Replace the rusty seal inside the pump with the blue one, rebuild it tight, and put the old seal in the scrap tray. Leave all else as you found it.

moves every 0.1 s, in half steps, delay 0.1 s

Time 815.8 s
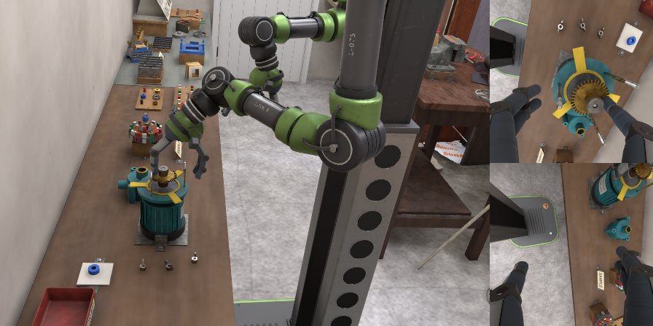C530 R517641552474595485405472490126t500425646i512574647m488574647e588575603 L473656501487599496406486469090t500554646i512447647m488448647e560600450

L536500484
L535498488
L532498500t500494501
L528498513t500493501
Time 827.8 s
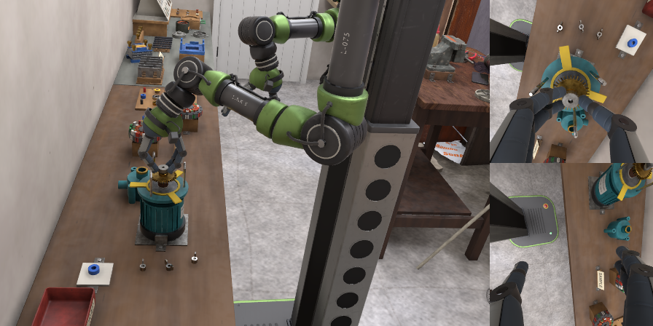C530 R517641552474595485405472490126t500425646i512574647m488574647e588575603 L465652498500600500407500464018t500518646i512483647m488483647e553601457

Lt500485495i500509497m500512496
Li500509497
Lt500487495m500512496
Lt500489496i500508497m500511496
Lt500491497i500506498m500510497
hold
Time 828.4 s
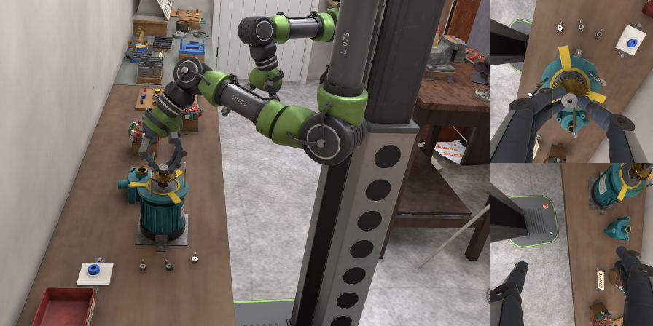C530 R517641552474595485405472490126t500425646i512574647m488574647e588575603 L465652498500600500407500463015t500516645i512484646m488484647e553601457

hold
L501494498
L501486498
L501478498
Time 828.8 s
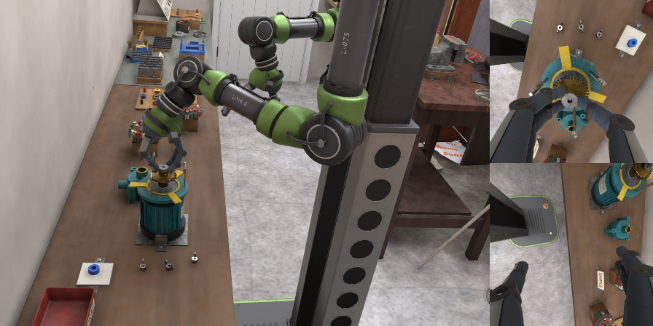C530 R517641552474595485405472490126t500425646i512574647m488574647e588575603 L465652498500600500407500464016t500516646i512484646m488484647e553601457

L502470497
L509458484
L517448466
L531460436
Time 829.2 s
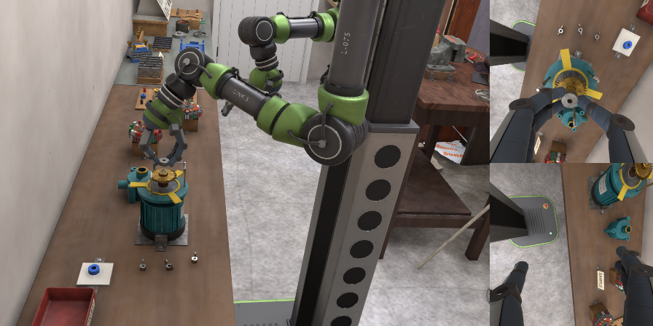C530 R517641552474595485405472490126t500425646i512574647m488574647e588575603 L466646496500600500407500464016t500516646i512484646m488484647e554601457

L542480410
L549496393
L553500388
L552500390
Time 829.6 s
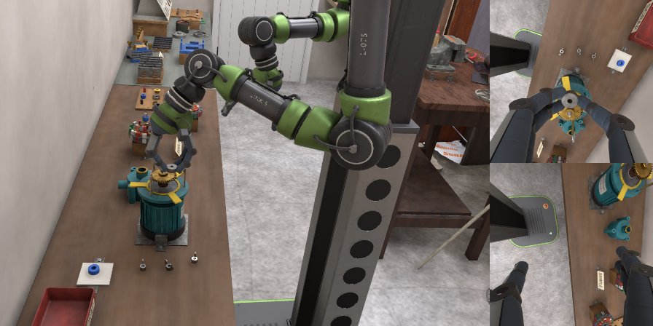C530 R517641552474595485405472490126t500425646i512574647m488574647e588575603 L473642480500600501407500464016t500516646i512484646m488484647e565599452

L551506391
L549524397
L545546407
L535574427t500490496i500507498m500511496
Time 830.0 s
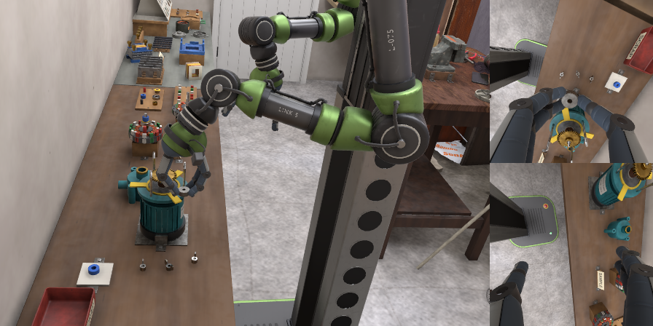C530 R517641552474595485405472490126t500425646i512574647m488574647e588575603 L482644461500600501407500464016t500516646i512484646m488484647e582595454

L524596449t500488495i500508497
L513612472t500487494i500509496m500513495
L504618488t500488495
L501620496
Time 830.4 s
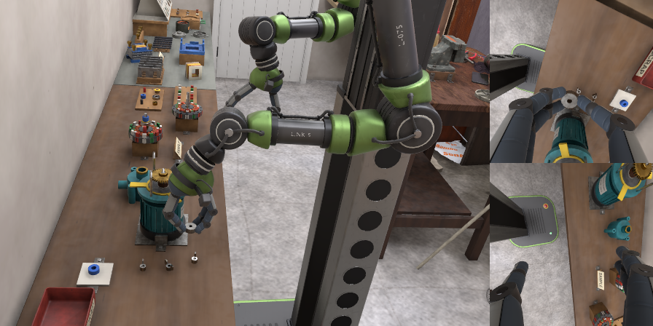C530 R517641552473595485405472490126t500425646i512574647m488574647e588575603 L486662452500600500407500463015t500516645i512484646m488484647e588592461

L500620500i500509497
L500618500
L500612500
L500592500
